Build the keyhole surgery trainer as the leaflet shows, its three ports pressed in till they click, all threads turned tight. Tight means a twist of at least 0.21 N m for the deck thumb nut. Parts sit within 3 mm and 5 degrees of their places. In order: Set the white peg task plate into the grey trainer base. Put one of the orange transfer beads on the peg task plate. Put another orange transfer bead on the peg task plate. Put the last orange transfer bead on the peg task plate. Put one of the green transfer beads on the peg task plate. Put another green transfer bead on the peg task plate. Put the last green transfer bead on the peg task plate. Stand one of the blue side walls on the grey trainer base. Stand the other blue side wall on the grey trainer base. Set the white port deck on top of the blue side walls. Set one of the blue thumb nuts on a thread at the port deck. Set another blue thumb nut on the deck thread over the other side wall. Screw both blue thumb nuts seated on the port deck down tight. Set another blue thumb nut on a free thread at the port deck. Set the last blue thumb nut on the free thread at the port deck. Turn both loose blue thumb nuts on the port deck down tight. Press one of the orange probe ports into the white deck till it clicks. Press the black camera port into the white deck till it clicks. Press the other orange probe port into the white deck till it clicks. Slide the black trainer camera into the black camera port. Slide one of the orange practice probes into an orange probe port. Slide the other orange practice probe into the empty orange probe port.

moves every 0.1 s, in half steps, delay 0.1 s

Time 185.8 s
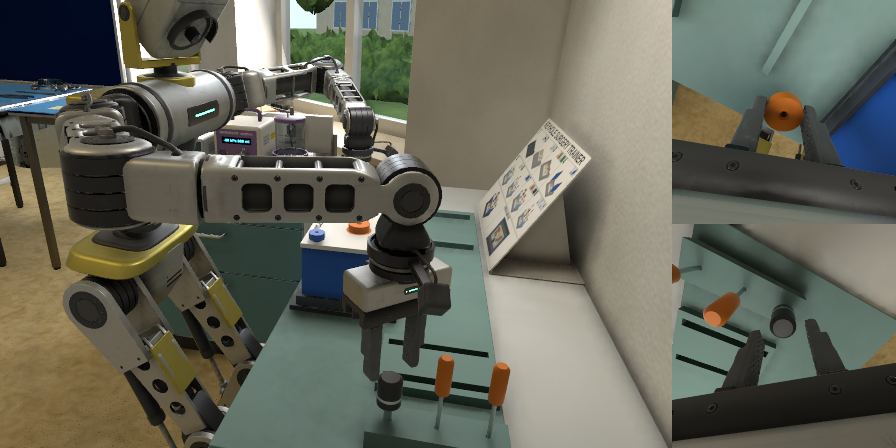C522 R514594367500600500412500453044e442538368 L510604522500600500514500401037e490534590

L504402472500508500500
L504408464500510502500e514454470
L508428445500514502500
L511450425500518500500
L512474409500522500500
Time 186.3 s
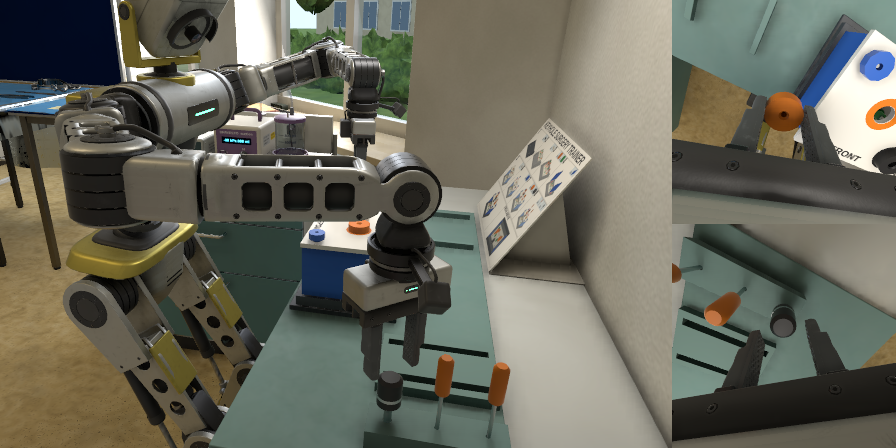C522 R514593368500600500412500453044e442538368 L511578510500600500503500400037e495522578

L512492403500524500500
L512504403500524498500
L512512411500522498500e526496416
L508522439498514500500
L504530466498508500500
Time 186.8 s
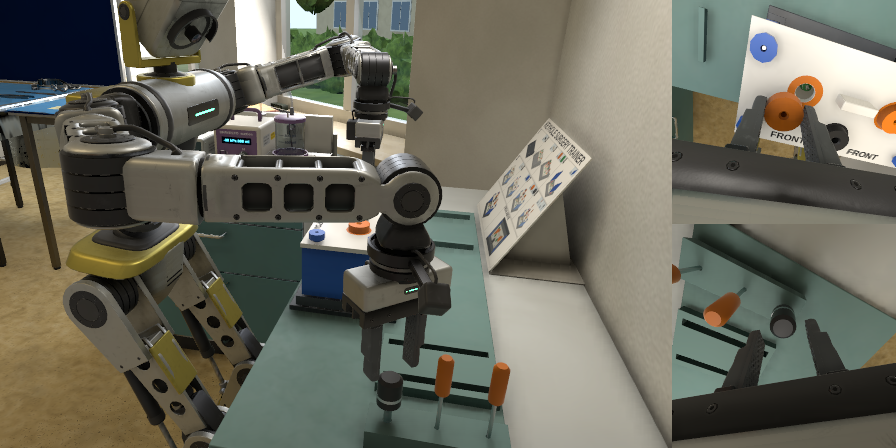C522 R514593367500600500412500453044e442538368 L514577487500600501484501401037e503520558

L502522489
L501508498
hold
hold
hold
hold
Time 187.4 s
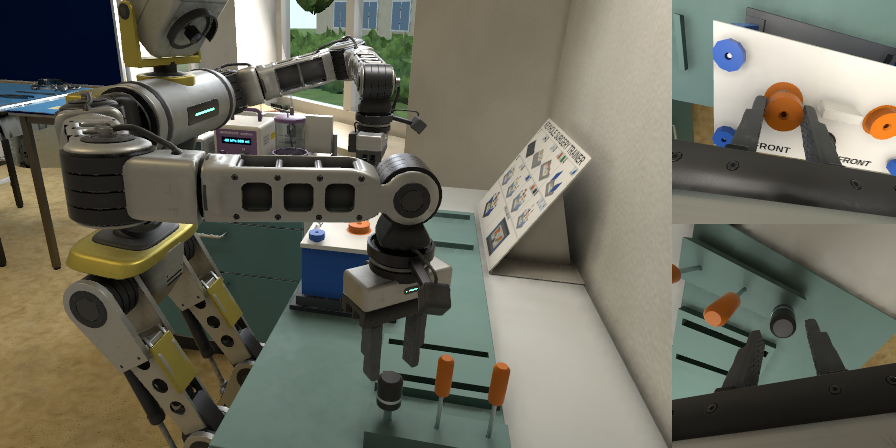C522 R514593367500600500412500453044e442538368 L515581483500600500480500402037e504522554

L499500502
hold
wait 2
L500508500
L500516498
L500524498
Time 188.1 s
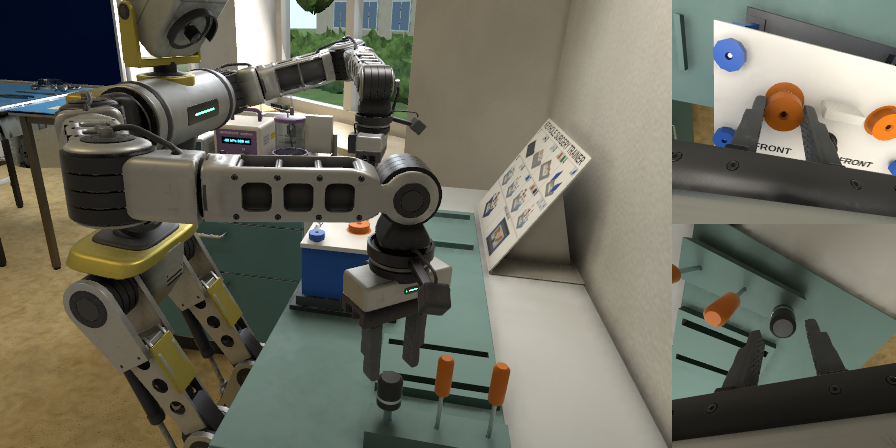C522 R514593367500600500412500453044e442538368 L514582483500600500480500402037e504523555

L500526500
L500516500
hold
hold
L500514500
L500526500
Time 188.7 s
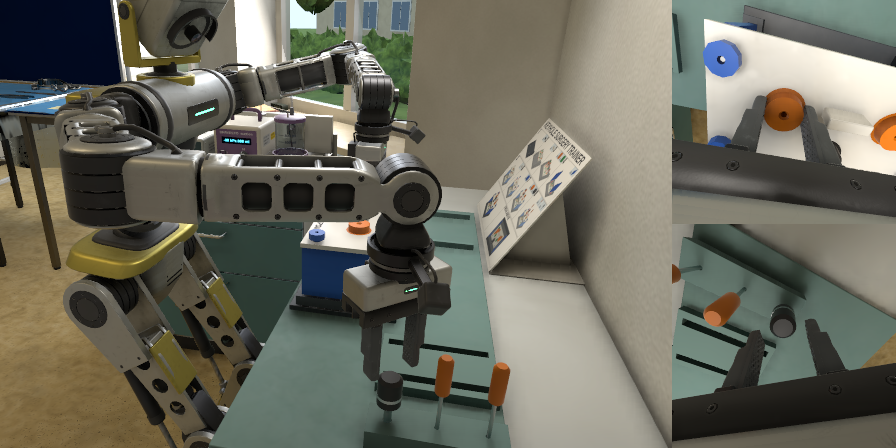C522 R514593368500600500412500453044e442538368 L514586483500600500480500402037e505525555

L500534500
L500540500
L500540500
hold
hold
L500526500
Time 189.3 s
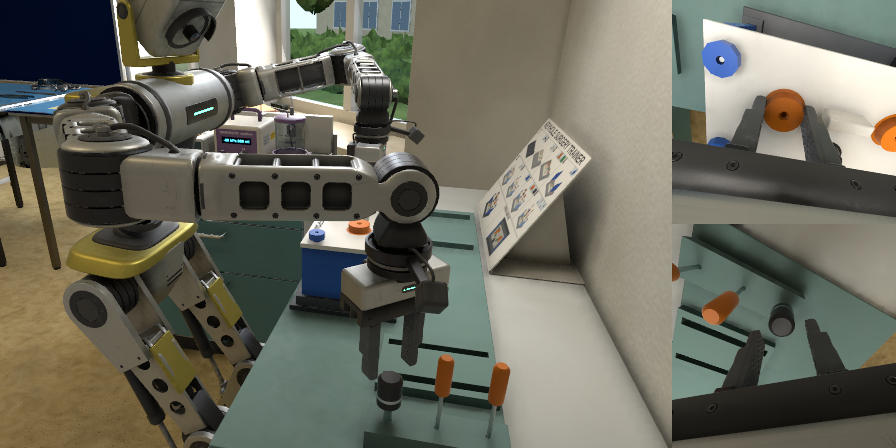C522 R514593368500600500412500453044e442538368 L514586483501600499480500402037e505525554

L500512500
L500504500
L500498500
hold
hold
R500516502 L500498500500500500510
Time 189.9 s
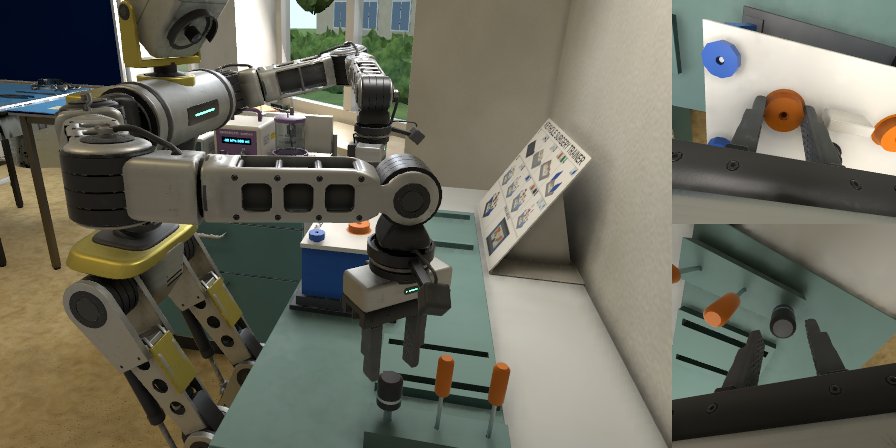C522 R514593367500600500412500453044e442538367 L514586483500600500480500402037e505525555

R500534502
R500546502 L500498500
R500546500
R500534500
R500520500
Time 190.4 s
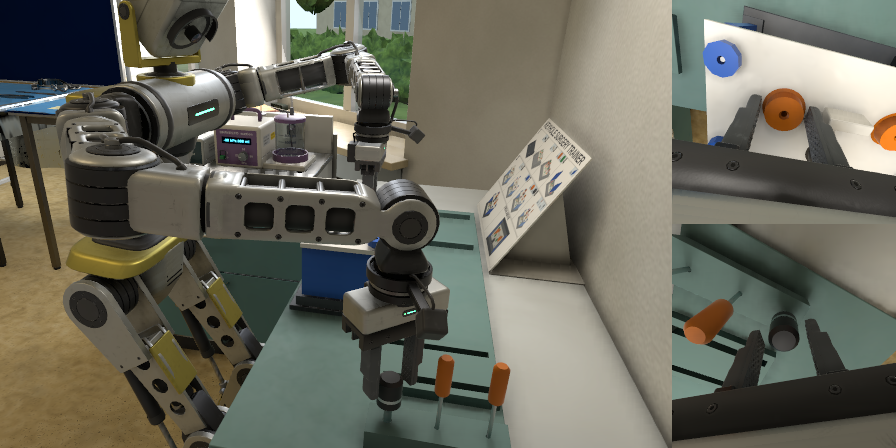C522 R514603368500600500412500453044e442542368 L514586483500600500480500402047e505525555

R500510500
hold
hold
R500500500500500500460
R500500500500500500460
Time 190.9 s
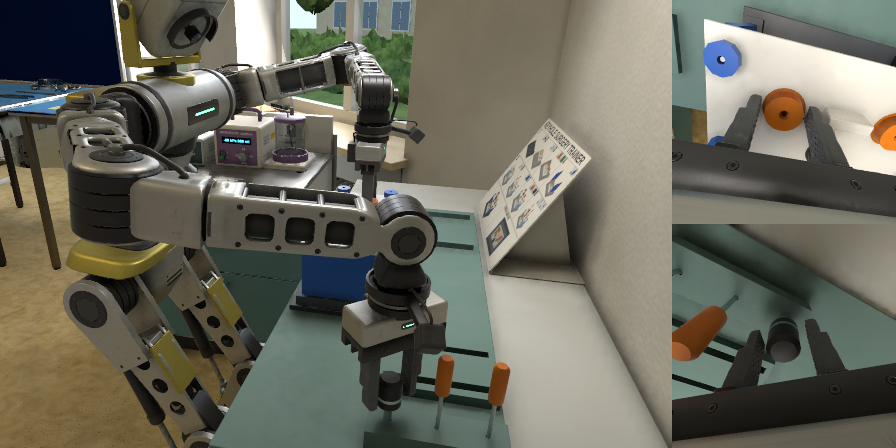C522 R514605368500600500412500453044e443542368 L514586483500600500480500402047e505525555

R500500500500500500460
R500500500500500500490
R500500500500500500490
R500500500500500500490
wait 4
R500476500 L500478500e496482499
R500448502 L500452502
R499420506500498500500 L499422504
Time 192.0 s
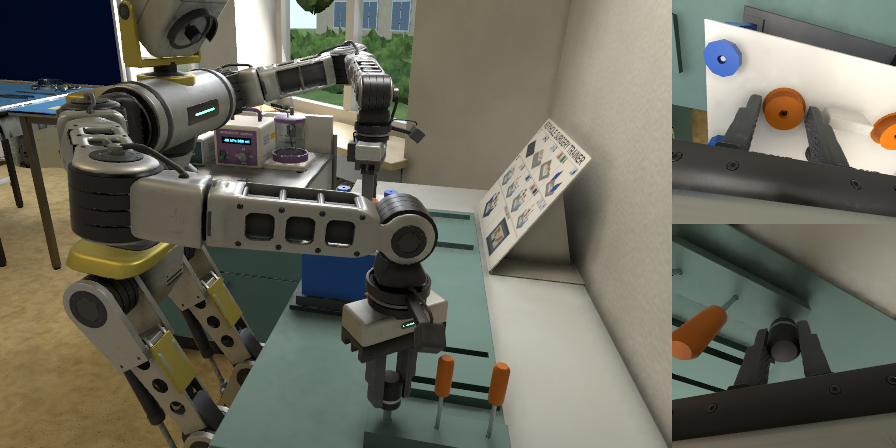C522 R515601368500600500412500453028e442540368 L515583483500600500480500402047e504522555

R497404515500496500500 L499406513500500502513
R494410543500490500500 L500412535
R488430571500484500500 L500434562
R486450591500478502500 L500472586e473494576
R485464602500476502500 L500506598e469510587
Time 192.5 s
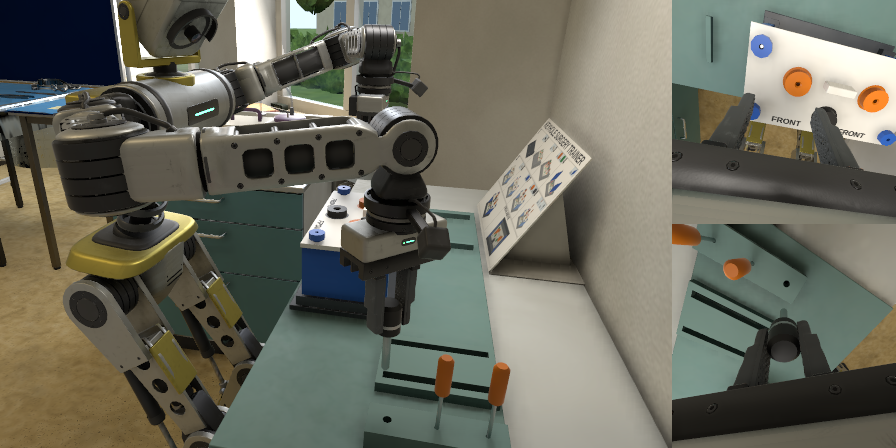C522 R513581376501600500416500446028e442534368 L514563491500600500480500402060e501516561

R484472606500474500500 L499528603
R484472606502474500500e517482512 L499536601
R483472605502474501500e525478519 L498540599
R483472605500474502500e530478524 L498540599
R483474605500474500500e535478529 L499540601502500500500
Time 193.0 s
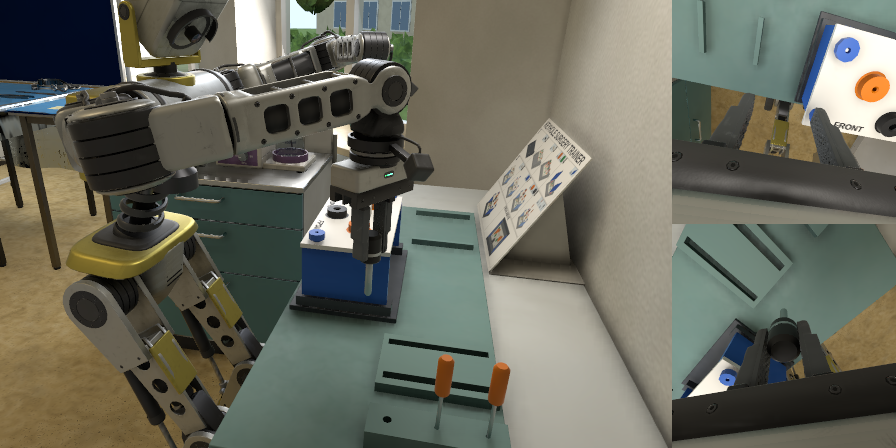C522 R508572407500600500432500426028e448528372 L514570520500600499480499402060e488525590

R484472606502474500500 L501540600
R484474606502474500500 L500540598
R484474606500474500500 L500538597
R483476605500476500500 L498530579
R483476605500474502500 L499522556
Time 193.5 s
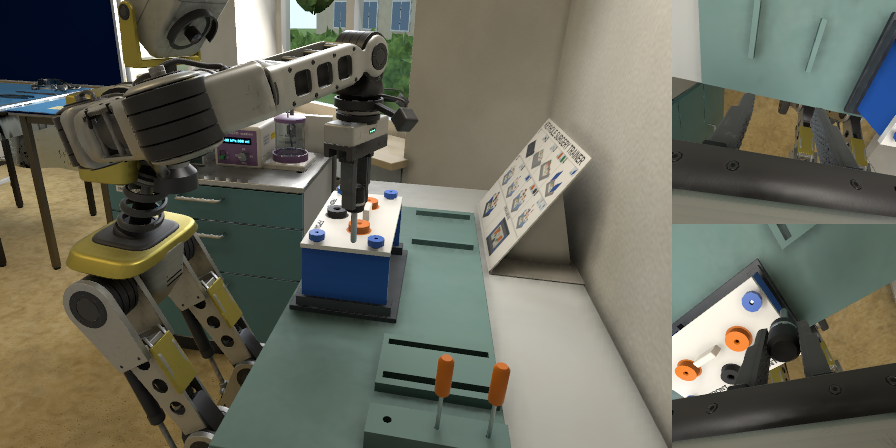C522 R504565436500600500452500412028e459523383 L514581546500600500480500402060e471535606

R483476605502474501500 L501512529
R483476605502474500500
R483484603500476500500e537476569
R485498594500478500500
R491518566502484500500 L500500500
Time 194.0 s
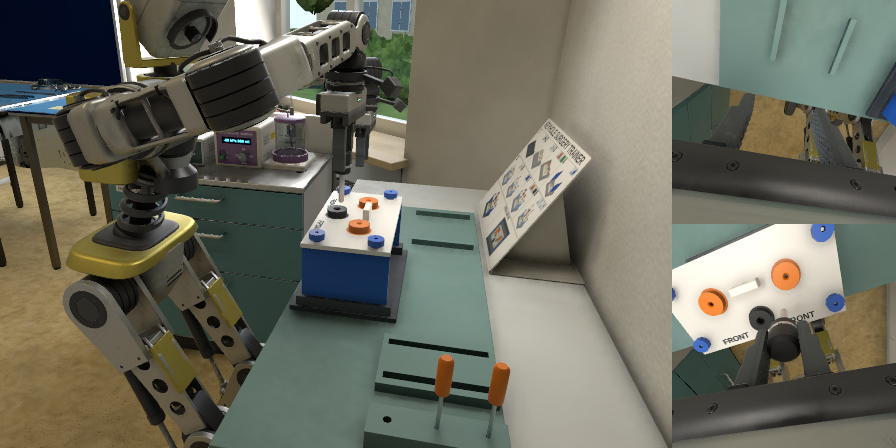C522 R500560461500600500472500404028e468518398 L514583552500600500480500402060e469536607

R496532536502490500500
R497526513
hold
hold
hold
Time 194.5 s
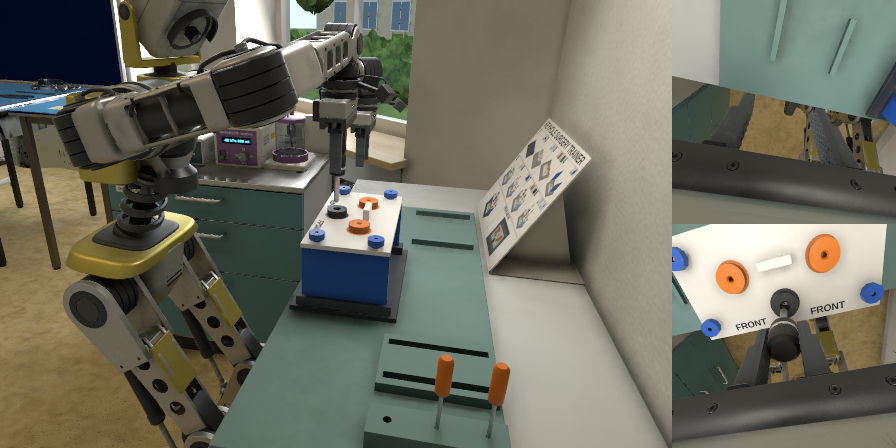C522 R498565471500600500480500402028e472520404 L514583552500600500480500402060e469536607

R501506498
R503514495
R501522498
R500528500
R500536500
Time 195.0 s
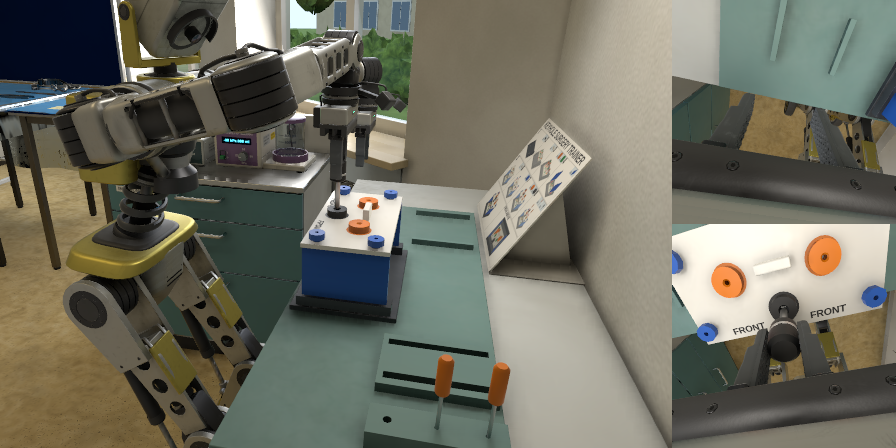C522 R498569470500600500480500402028e473522403 L514583552500600500480500402060e469536607

R500542500
R500546500
R500546500
R500534500
R500520500
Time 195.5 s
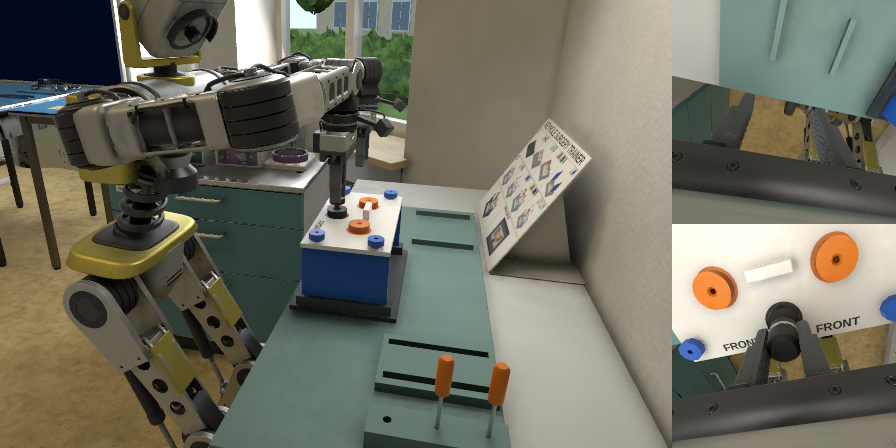C522 R498579470500600500480500402028e474527403 L514583552500600500480500402060e469536607

R500508500
hold
hold
R500500500500500500514
hold
hold
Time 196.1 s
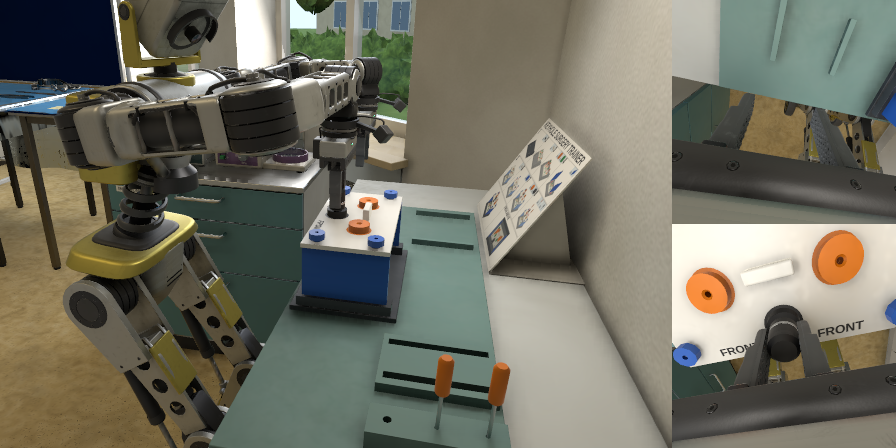C522 R498581470500600500480500402042e474528402 L514583552500600500480500402060e469536607

hold
R500496500
R500476500
R500452498
R502426489
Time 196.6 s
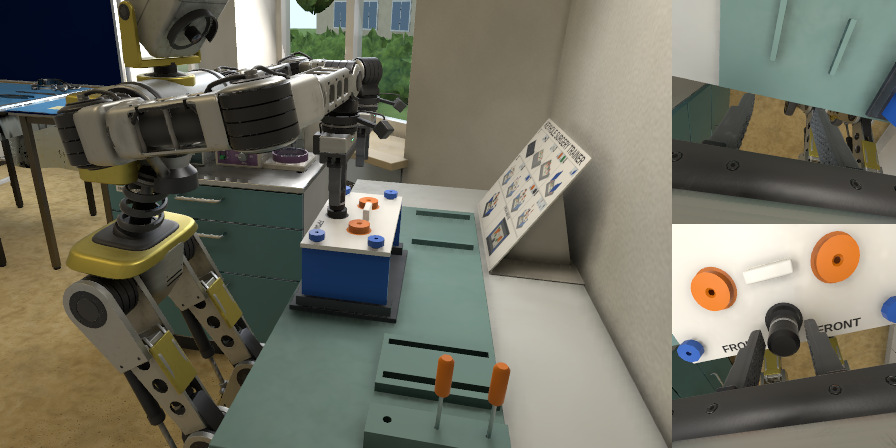C522 R498576470500600500480500402042e473526403 L514583552500600500480500402060e469536607

R507412478500502500500e482452492
R515430449500506498500
R523460423499508496490
R529494403499510496500
R532514398499510496500
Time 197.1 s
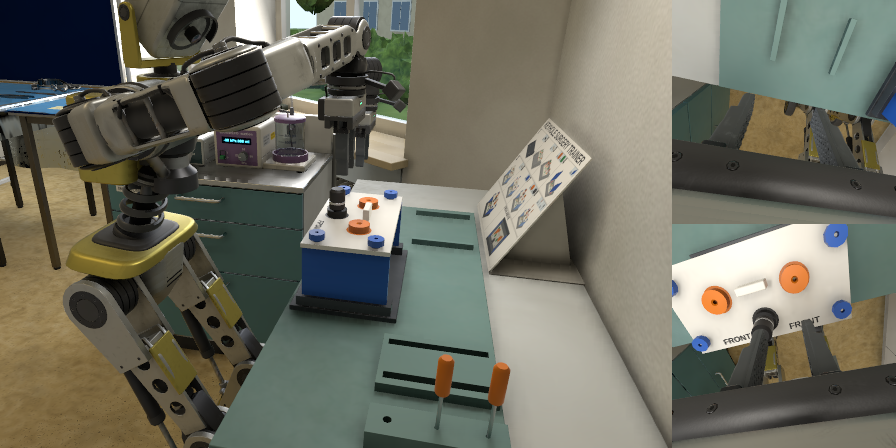C522 R503562455502600500475501403032e466520393 L514583552500600500480500402060e469536607

R529524397497510497500
R530524399497510497500
R530524399497510497500
R531524396497510497500
R531526396497510495500
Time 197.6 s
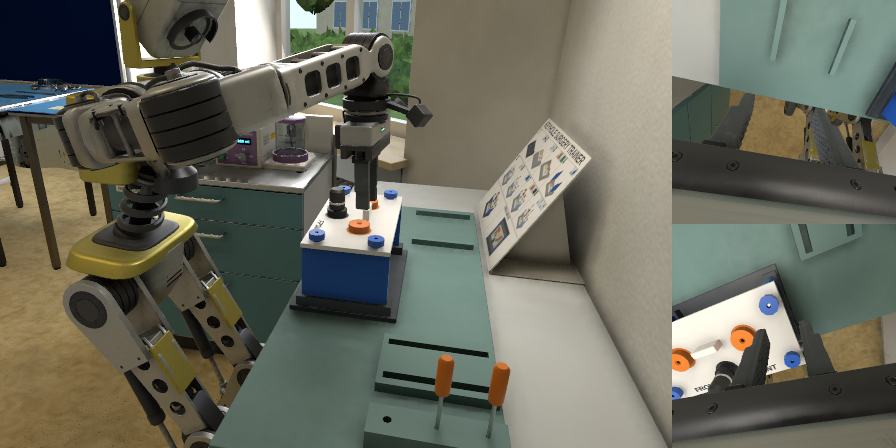C522 R511568427505600498466500406032e457527379 L514583552500600500480500402060e469536607

R532524398499508494500e466514467
R530524399499508496500e471512474
R529524397497510497500e475510479
R530524399497510495500e482514484
R530522399497510495500e485512487
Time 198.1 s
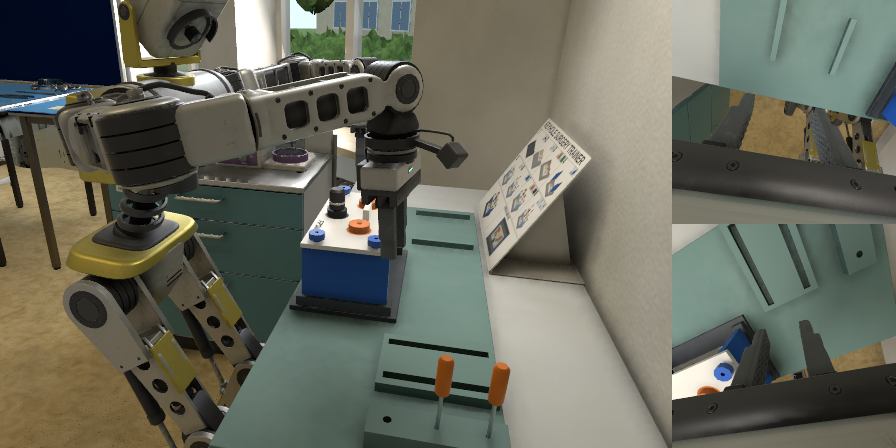C522 R519574402508600496459500409032e450530374 L514583552500600500480500402060e469536607

R530524399497510497500
R531524396497510497500
R531524396497510497500
R528522401497510495500
R525520420497508497500
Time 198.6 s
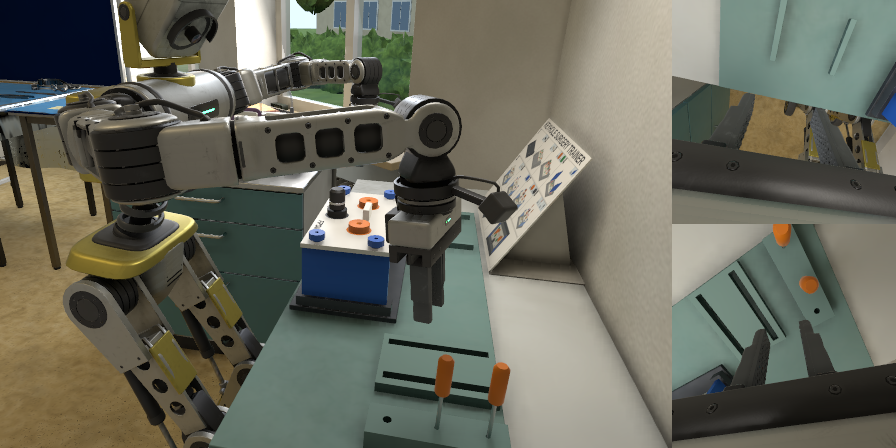C522 R527581374511599493450500413032e449533372 L514583552500600500480500402060e469536607

R517514443497506497500
R510506471
hold
hold
hold
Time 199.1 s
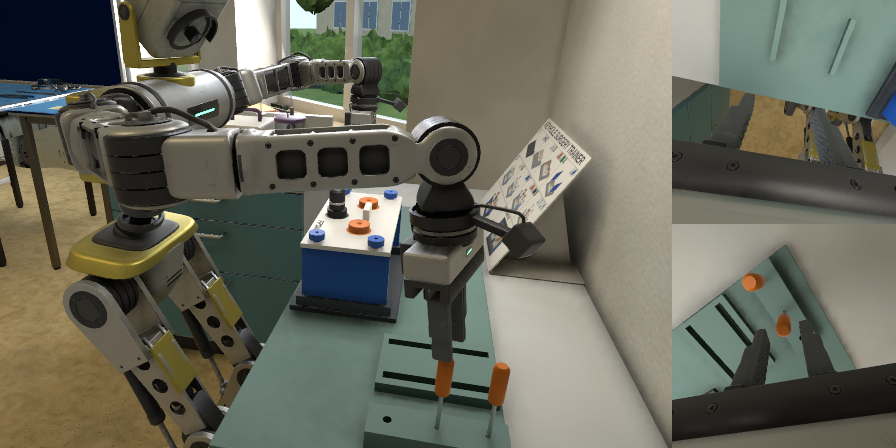C522 R529583364513599492447500415032e451535373 L514583552500600500480500402060e469536607

R504520501
R504542501
R502556501 L500500500
R500554500
R500540500
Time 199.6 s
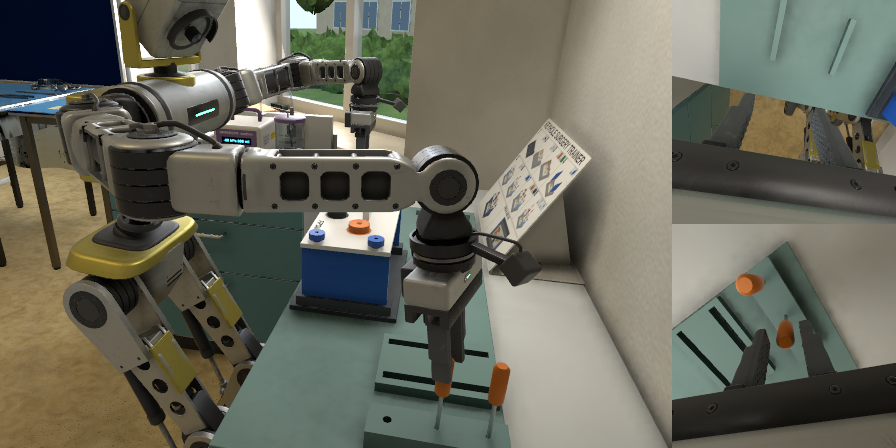C522 R530593364513599492447500415032e451539373 L514583552500600500480500402060e469536607

R500524500
R500510500
hold
hold
R500500500500500500468
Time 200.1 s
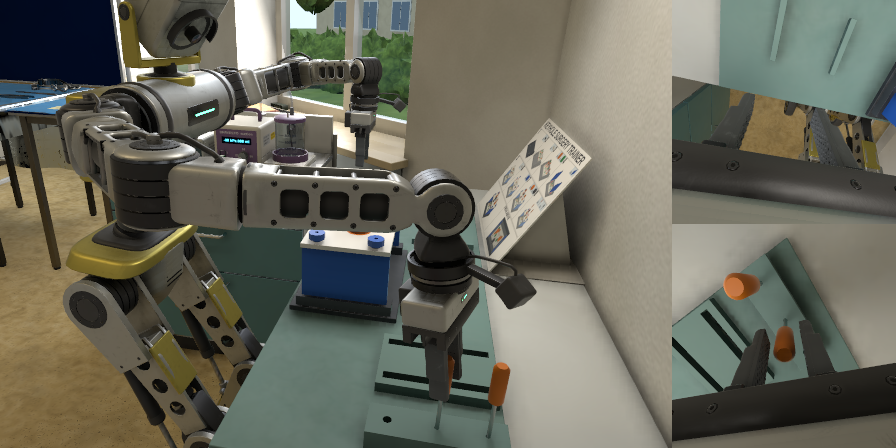C522 R530597364513599492447500415032e451541373 L514583552500600500480500402060e469536607

hold
hold
hold
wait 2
R500476500
R500446500
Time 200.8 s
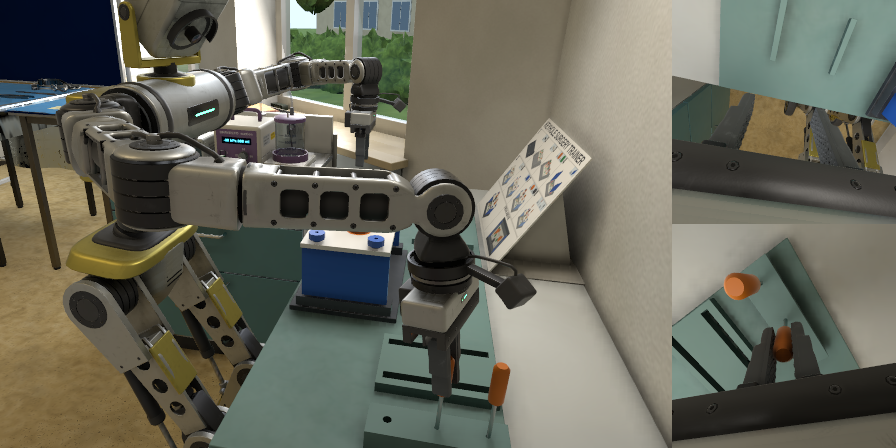C522 R530595364513599492447500415017e451540373 L514583552500600500480500402060e469536607

R499416504
R499400515500498500500
R495406542500496500500
R490426572500494502500
R489448593500492502500
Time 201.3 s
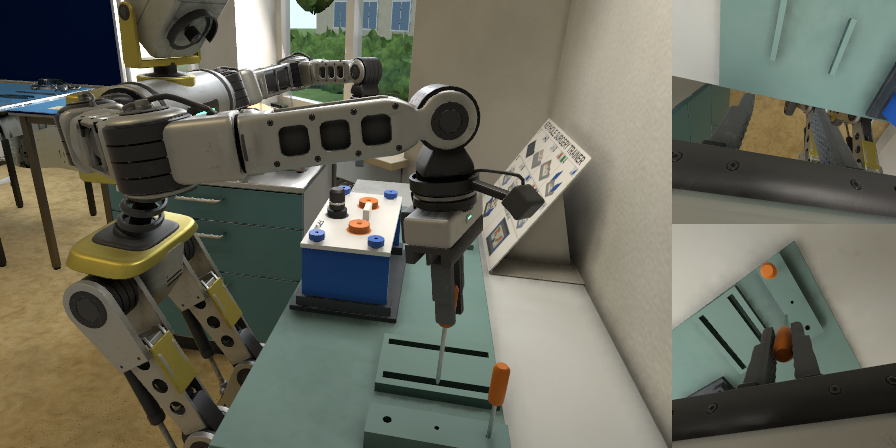C522 R529574370513599492449500414017e451532374 L514583552500600500480500402060e469536607

R487460604502492500500
R486468608502490500500
R487470610500490500500e512476516
R487470610500490500500
R487470610500492502500
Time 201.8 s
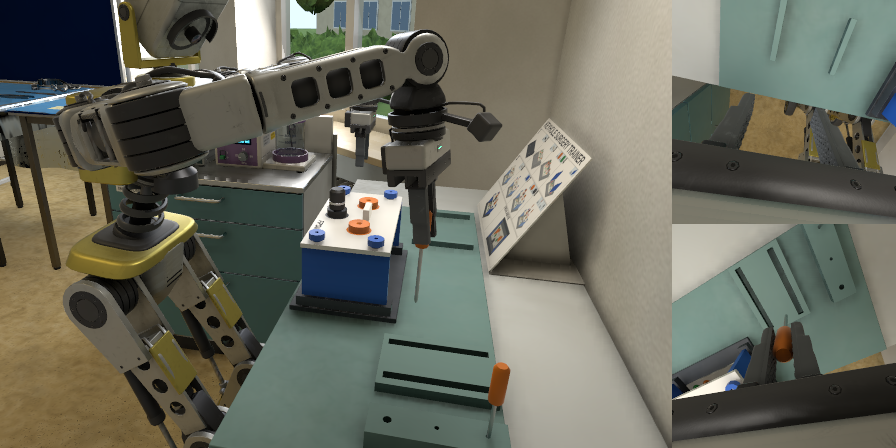C522 R525563401514599493457500410017e453525377 L514583552500600500480500402060e469536607

R486470608502492501500
R486470608502490500500
R486474608500490500500
R487476610500490500500
R487480612500490500500
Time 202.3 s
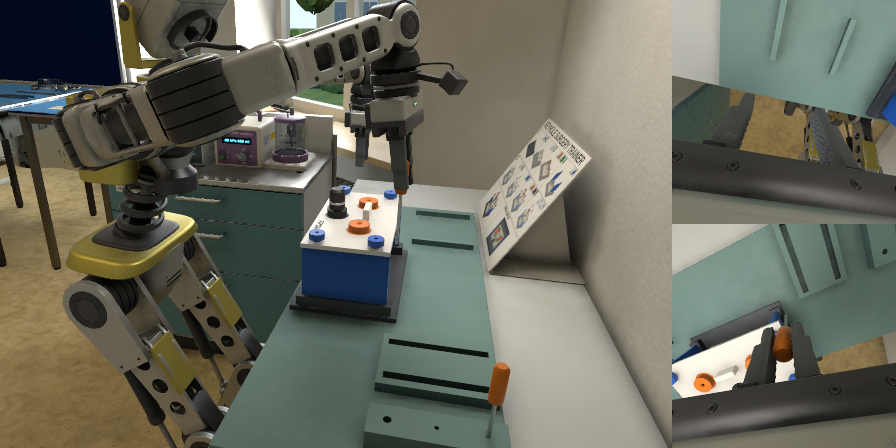C522 R522555431514599494465500406017e462520388 L514583552500600500480500402060e469536607

R485484610502490500500
R485486610502492500500
R487486612500492502500e530476569
R487486612500490502500
R487488612500490500500
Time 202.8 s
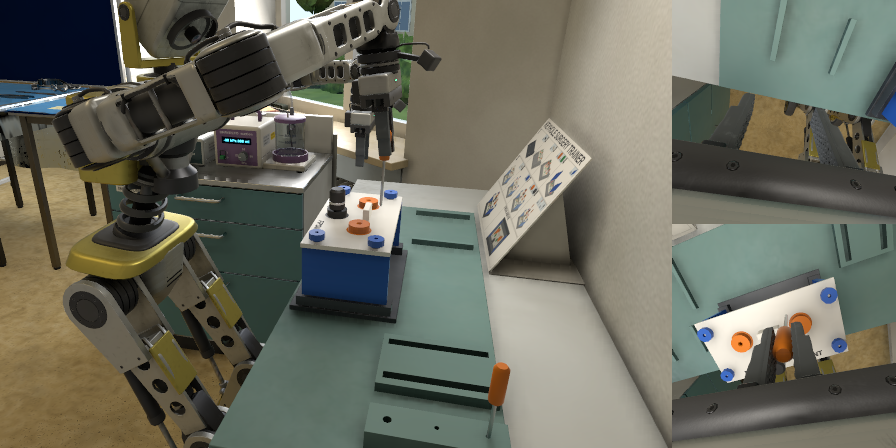C522 R518551461514599496473499404017e471514405 L514583552500600500480500402060e469536607

R486496608502490500500
R486506600502492500500
R490524570502494500500
R495536538
R499528515500498500500
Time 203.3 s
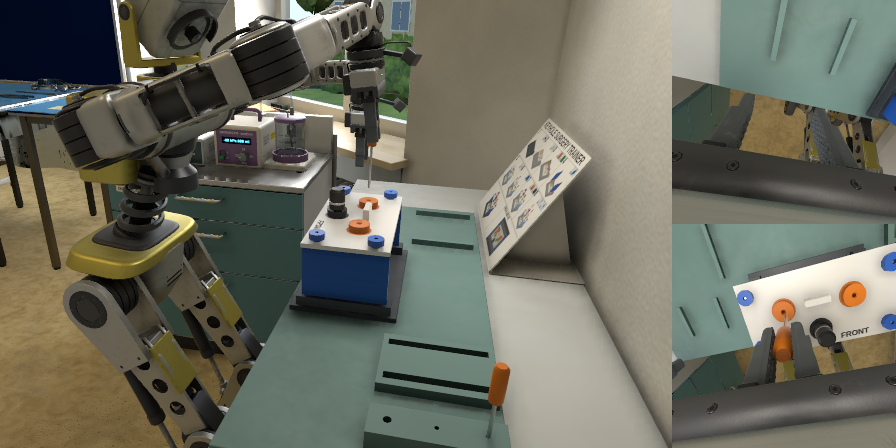C522 R515555483514599497479500402017e476514421 L514583552500600500480500402060e469536607

hold
hold
hold
hold
hold
R500506498
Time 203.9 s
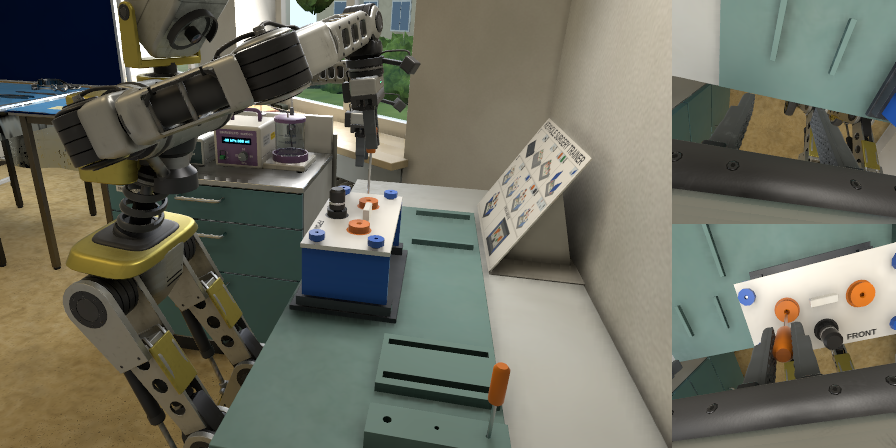C522 R515556483514599497480500402017e476515421 L514583552500600500480500402060e469536607

R501514498
R501522498
R500528500
R500540500
R500550500
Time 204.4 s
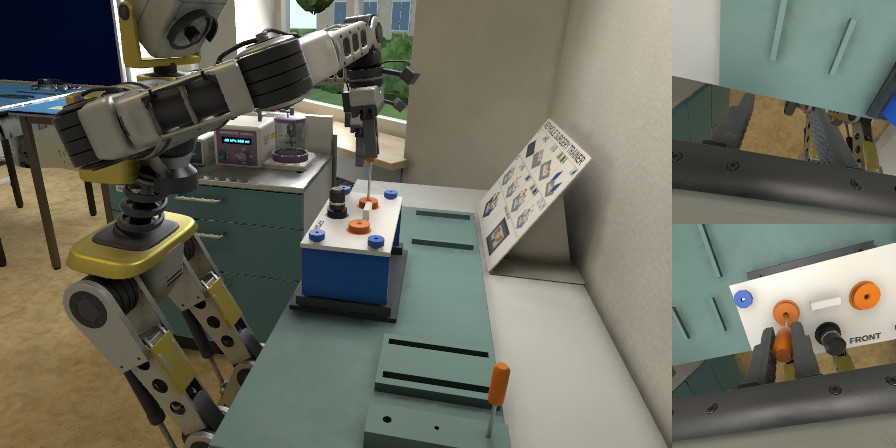C522 R515562483515599497480500402017e476517420 L514583552500600500480500402060e469536607

R500554500
R500554500
R500554500
R500552500
R500538500
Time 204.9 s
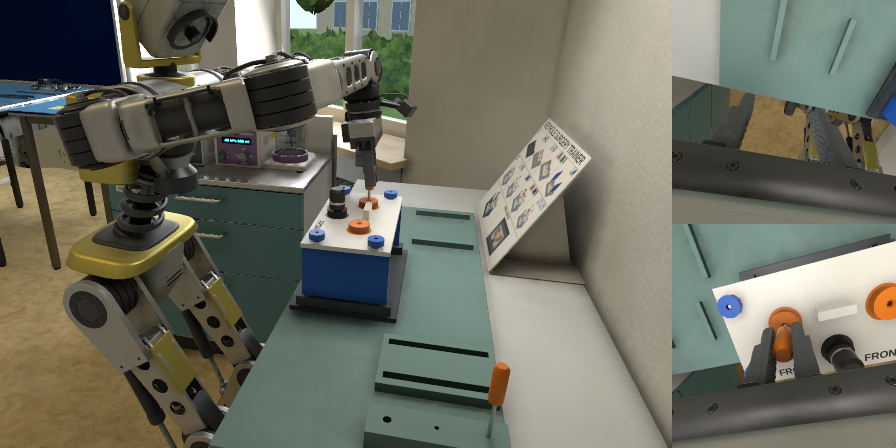C522 R515578483514599497480500402017e479525418 L514583552500600500480500402060e469536607

R500522500
R500510500
hold
hold
R500500500500500500514
